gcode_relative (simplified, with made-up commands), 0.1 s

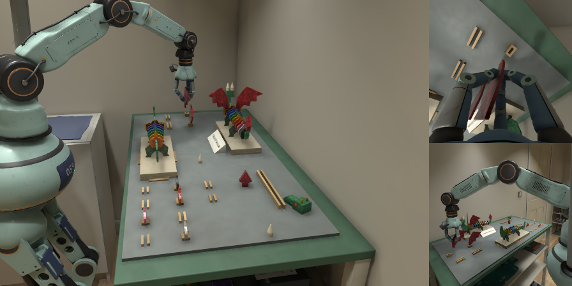R 490 438 105, -1 6 -100, 98 18 0, 3, tips 0 -12 146, 5 5 145, -7 5 145. Base. Camera 449 -1036 514, 11 91 -39, 99 -11 1

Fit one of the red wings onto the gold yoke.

G91 G1 X-4.6 Y-17.9 Z11.7 A-0.4 B0.2 C3.4 S0.0
